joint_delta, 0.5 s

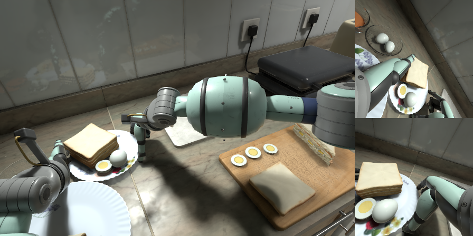R joints 75 0 -84 51 46 -52 74, 717 94 12, 3 31 -95, 100 -9 0, 69, tips 13 -9 122, 15 106 123, 6 44 74, -10 40 66. L joints 29 29 -18 98 37 -59 107, 682 201 81, 50 -81 -30, -62 -58 52, 28, tips 56 -104 74, 26 -141 100, 5 -152 103, -19 -149 92. Torso joints 437. Camera 252 157 444, 74 -31 -60, -42 -91 -4

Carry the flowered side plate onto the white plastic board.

R498495498501495506505485t506501501i504487504m500500501r500499501 L500497499497513506495501t501500500i501497497m497499498r506520520
